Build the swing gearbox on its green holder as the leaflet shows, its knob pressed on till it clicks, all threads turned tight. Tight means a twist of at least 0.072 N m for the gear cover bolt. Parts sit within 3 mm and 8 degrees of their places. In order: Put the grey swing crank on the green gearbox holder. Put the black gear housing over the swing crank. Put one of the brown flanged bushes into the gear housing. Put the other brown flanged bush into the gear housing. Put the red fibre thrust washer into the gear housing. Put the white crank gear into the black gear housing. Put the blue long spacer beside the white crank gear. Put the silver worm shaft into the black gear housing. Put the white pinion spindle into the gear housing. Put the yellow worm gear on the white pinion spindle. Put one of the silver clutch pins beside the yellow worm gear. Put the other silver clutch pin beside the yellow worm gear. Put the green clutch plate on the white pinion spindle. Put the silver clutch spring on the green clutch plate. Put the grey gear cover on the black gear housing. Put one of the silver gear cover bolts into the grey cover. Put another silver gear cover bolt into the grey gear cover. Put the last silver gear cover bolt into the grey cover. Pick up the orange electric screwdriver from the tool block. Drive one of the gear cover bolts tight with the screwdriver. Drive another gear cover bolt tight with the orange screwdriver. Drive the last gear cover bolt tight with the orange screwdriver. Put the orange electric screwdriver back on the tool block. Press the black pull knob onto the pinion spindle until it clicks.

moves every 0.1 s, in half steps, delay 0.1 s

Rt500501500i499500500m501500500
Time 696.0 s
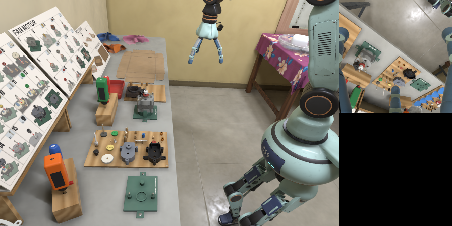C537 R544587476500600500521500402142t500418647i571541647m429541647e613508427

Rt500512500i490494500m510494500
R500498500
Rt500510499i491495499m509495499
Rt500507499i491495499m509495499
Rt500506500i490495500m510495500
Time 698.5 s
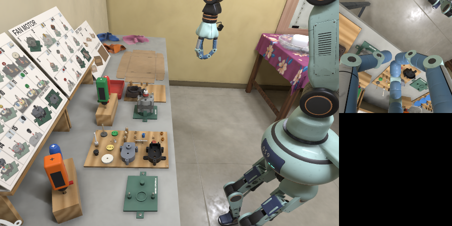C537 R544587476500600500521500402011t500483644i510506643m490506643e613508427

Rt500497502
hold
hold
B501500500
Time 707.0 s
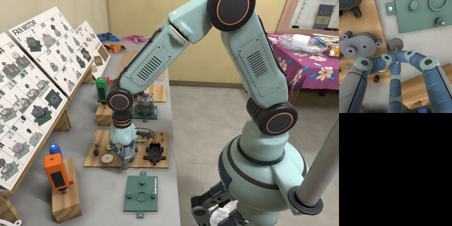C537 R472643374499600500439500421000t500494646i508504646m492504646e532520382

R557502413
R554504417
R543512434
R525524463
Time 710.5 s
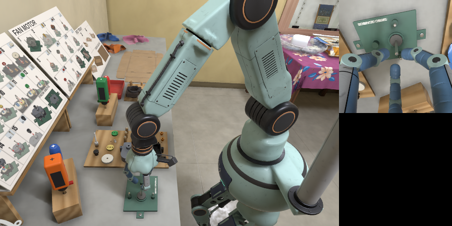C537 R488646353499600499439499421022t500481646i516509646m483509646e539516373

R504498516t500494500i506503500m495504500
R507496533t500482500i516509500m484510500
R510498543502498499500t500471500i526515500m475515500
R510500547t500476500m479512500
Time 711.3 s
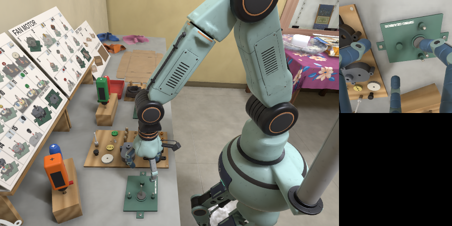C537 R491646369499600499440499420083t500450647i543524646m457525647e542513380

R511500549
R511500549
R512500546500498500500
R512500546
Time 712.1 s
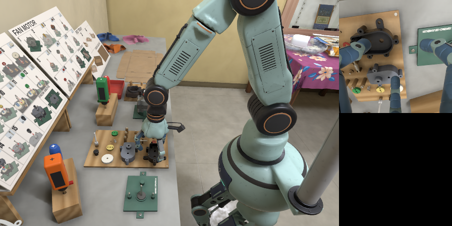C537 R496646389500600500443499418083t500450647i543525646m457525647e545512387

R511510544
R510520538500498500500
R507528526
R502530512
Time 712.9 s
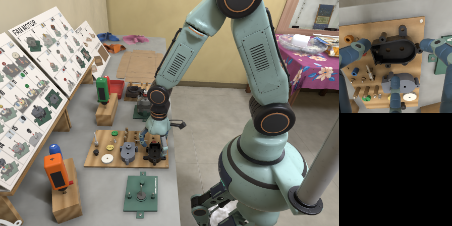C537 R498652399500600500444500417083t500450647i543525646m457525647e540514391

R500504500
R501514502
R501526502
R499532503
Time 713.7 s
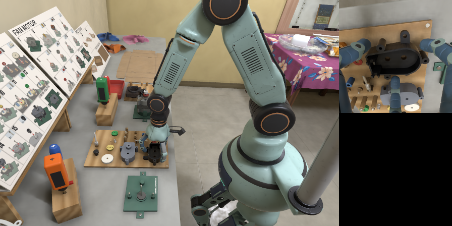C537 R498661400500600500444500417083t500450647i543525646m457525647e533519392

R500502500
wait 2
Rt500505500i496498500m504498500
hold
Rt500505500i496498500m504498500
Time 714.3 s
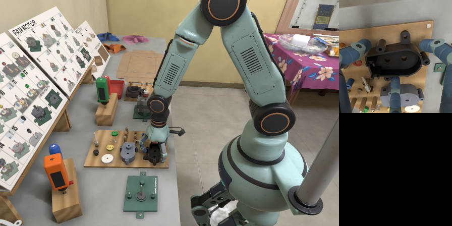C537 R498661400500600500444500417078t500454647i541523646m459523647e533519393

Rt500505500i496498500m504498500
Rt500505500i496498500m505497500
Rt500505500i496498500
Rt500505500i496498500m505497500
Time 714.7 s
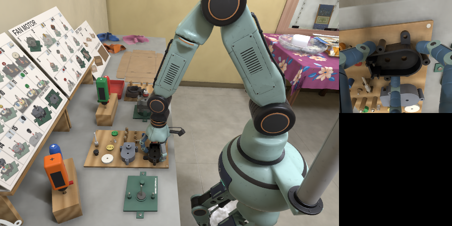C537 R498661400500600500444500417068t500459647i537521646m463521647e533519393

Rt500501500i500499500m501500500
Rt500504499i494496499m507496498
Rt500509497i487493497m513493496
Rt500513497i483491496m517490495
R500492500m516491496
R500480500
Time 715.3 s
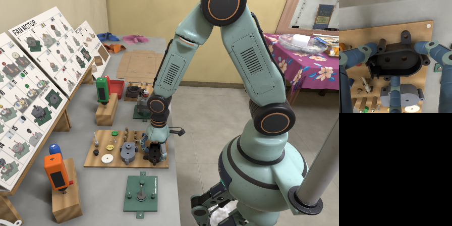C537 R498661400500600500444500417064t500462646i535520646m465520646e533519393

R500458500
R498436497
R495426475
R488428450
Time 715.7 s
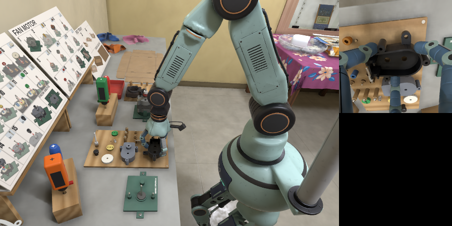C537 R498652399500600500444500417064t500462646i535520646m464520646e540514391

R482456423
R478486404
R477498398
R476500396
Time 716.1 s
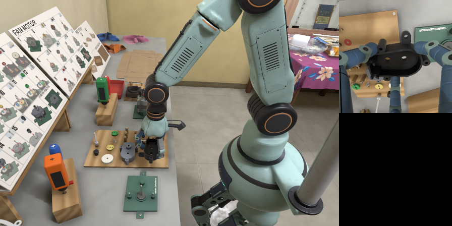C537 R494642381500600501444501417064t500462646i535520646m464520646e546511383

R477502398i484493496m517492496
R479504406
R484506431
R490508457
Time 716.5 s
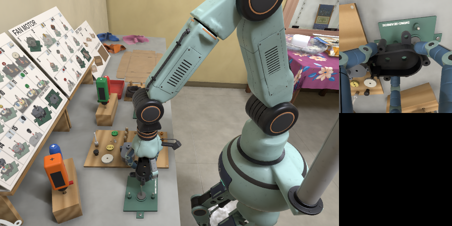C537 R490642362500600501444501417064t500462646i535520646m464520646e543513377

R495506480
hold
hold
hold
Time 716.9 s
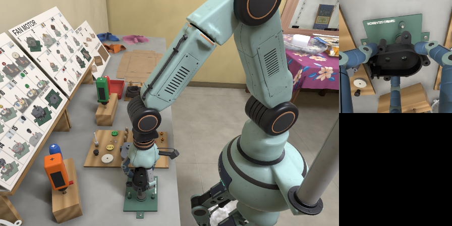C537 R489643356500600500444500417064t500462646i535520646m464520647e541514375

R501514502498496501500
R501528502498494501500
R501534502
R502534499
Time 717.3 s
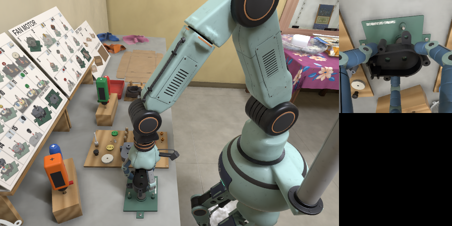C537 R489646356500600500446499416064t500462646i535520646m464520647e539516374

R502526499
R500520500
R500510500t500510498i483494496
hold
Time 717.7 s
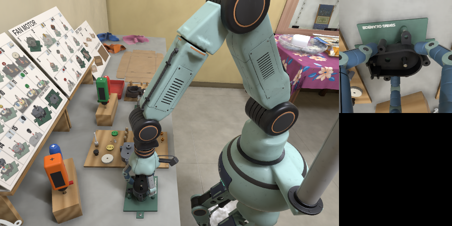C537 R489653356500600500446500416064t500462646i535520646m464520647e535519373

hold
hold
R501512502500498500500
R501524502
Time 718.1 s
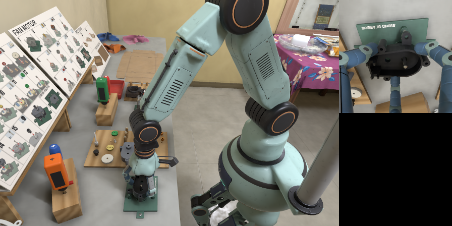C537 R489654356500600499446499416064t500462646i534521646m464520647e534519373

R500522500i484492496m518493496
R500516500
hold
hold
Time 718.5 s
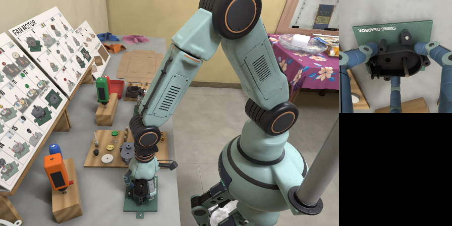C537 R489658356500600499447499415064t500462646i535521646m464521647e532521372

hold
R500500500t500505499i492496498m510496498
Rt500499500i499500500m501500500
Rt500498500i502501500m498501500
Rt500496500i503502500m497502500
Rt500489500i508505500m492505500
Rt500489500i508504500m492504500
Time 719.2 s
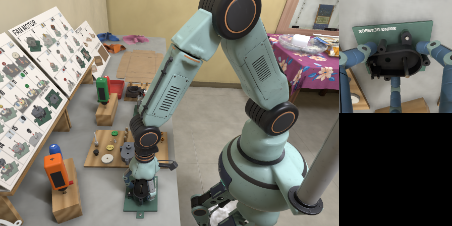C537 R489658356500600499447499415074t500457647i539523646m460523647e532521372

Rt500493500i505502500m496502500
hold
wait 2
R500486500
R500464500
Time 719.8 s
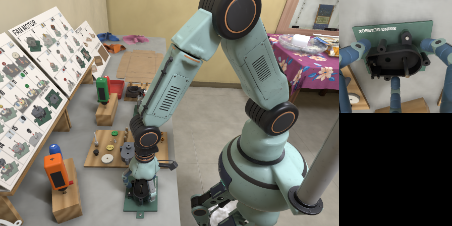C537 R489658356500600499447499415085t500450646i544525646m456525647e533521372

R500452500
R500452500
R500466500
hold
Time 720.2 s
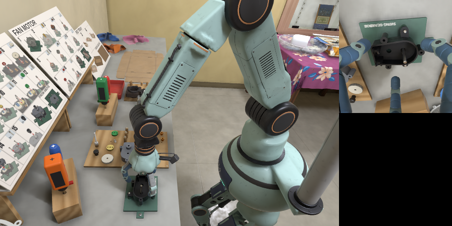C537 R489648356499600499447499415085t500450646i544525646m456525647e539516374

hold
hold
Rt500498501i501500501m499500500
Rt500490502i508504502m493504501
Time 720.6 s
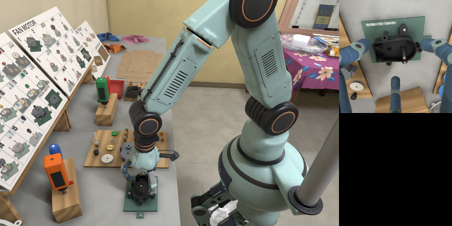C537 R489647356500600499447499415085t500450647i544525646m456525647e539516374

Rt500479502i517510502m483510502
Rt500476500i523513500m477514500
Rt500480498i519511498m480511498
Rt500488498
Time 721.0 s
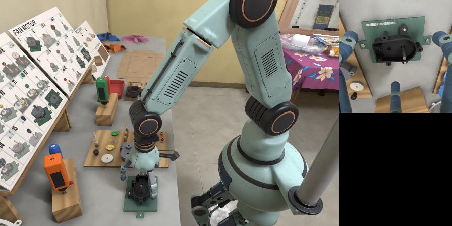C537 R489647356500600499447499415131t500427648i564537649m437537649e539516374

Rt500493499
Rt500497499
hold
R501498506t500513500i490494500m511494500
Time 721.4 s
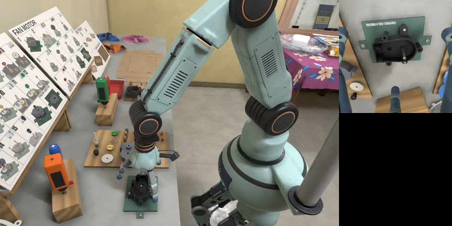C537 R489647356500600499447499415142t500418647i570540647m429540647e539516374

R504496519500498500500t500513500
R507496528t500512500i491495500m510495500
R507498533t500507499i491495499m509495499
R507500533t500505500i491495500m510495500
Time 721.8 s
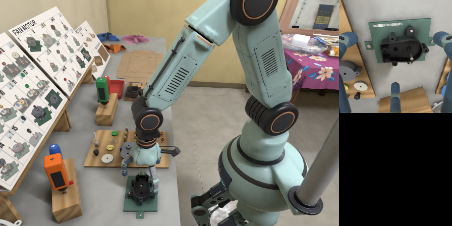C537 R490646361500600499447499415121t500432647i559534647m441534647e540515376

R507500533502498499500t500505500i491495500m510494500
R507500533t500506500i490494500m510494500
R507500533t500507500i490494500m510494500
R507500533t500508500i490494500m510494500
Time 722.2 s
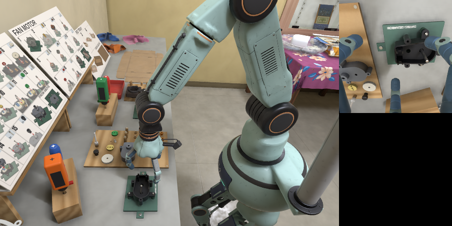C537 R492646368500600500448500414097t500439647i548527647m453527647e541514379

R508500535500498500500t500509500i490494497m510494496
R508498535t500509500i490494493m510494492
R507498533t500508500i490494489m512493487
R509500532t500510497i489494489m510494490
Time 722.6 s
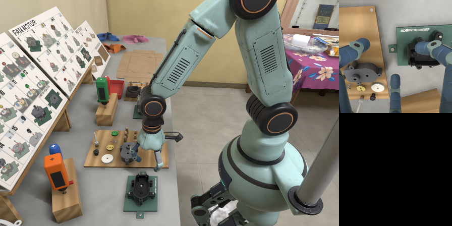C537 R494646377500600499449499414066t500451647i533519640m469518639e543513383

R507502533t500512493i490495493m509495494
R507500533500498500500t500512490i491495497m509495498
R507500533t500512489i492495499m505497499
R507500533t500510492i495497499m505497499
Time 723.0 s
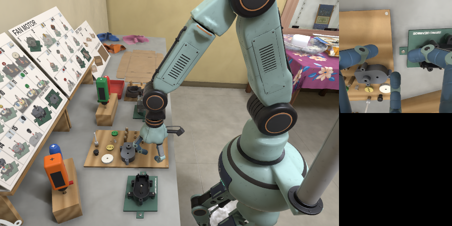C537 R495646383500600499450499413042t500465638i523513633m478513633e544512385

R508500535t500508496i496497499m504498500
R508500535502498499500t500506499
R507500533t500505500i498499500
R507500533t500504500
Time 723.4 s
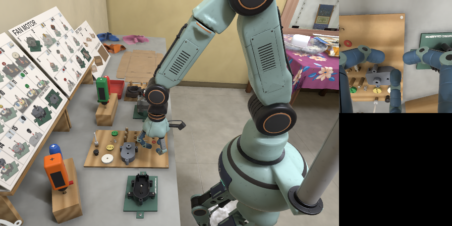C537 R497646391500600500451500413028t500475633i518510633m482510633e544512387

R507500533i499500499m502499499
R507500533500498500500t500505498i495497497m506497497
R508500535t500501499i498499499m502499499
R509500532t500501501i501501501m498501501
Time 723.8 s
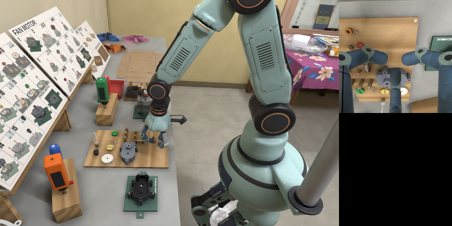C537 R499646399500600499452499412019t500480631i515508631m486508631e545511391

R509500532
R508500535t500501501
R507500533500498500500
R507500533
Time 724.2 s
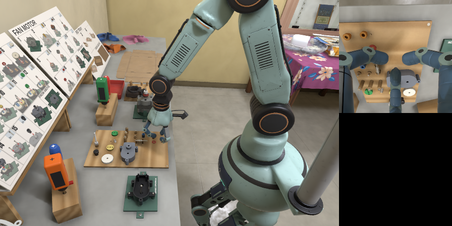C537 R500646406500600499452499412024t500480633i517510632m483510633e546511393

R507500533503498501500
R507502533
R507502533
R507504533
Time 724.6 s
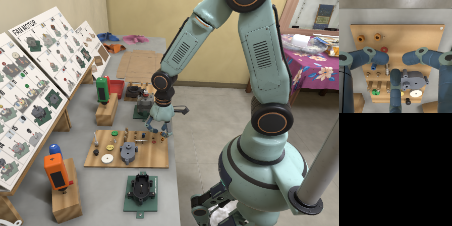C537 R501646413500600500453500412024t500480633i517510632m483510633e546511395

R509508532500498500500
R507514528
R506520524
R504528519
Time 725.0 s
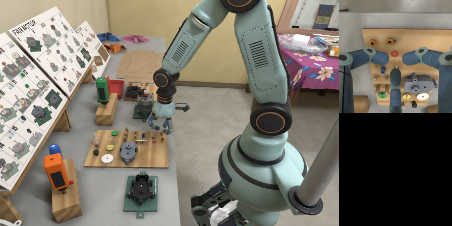C537 R503649419500600500454499411024t500480633i517510632m483510633e545513399

R502530512502498499500
R501534506
R501534502
R500532500
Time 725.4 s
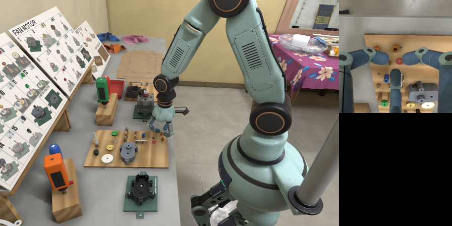C537 R503657422500600500455500411024t500480633i517510632m483510633e538517403

R502530499
R500522500
R500512500
hold
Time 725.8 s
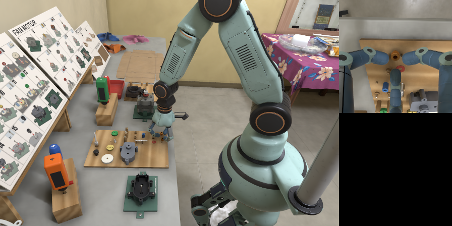C537 R503661422500600500455500411024t500480633i517510632m483510633e534520404

hold
R502510499
R502522499
R502522499
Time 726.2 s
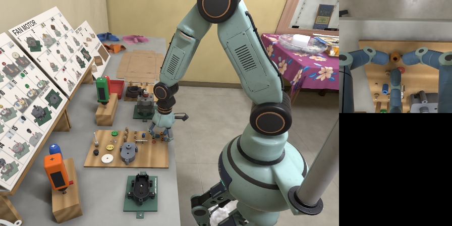C537 R504663422500600500455500411024t500480633i517510632m483510633e533521404

R500514500
hold
R500502500
hold
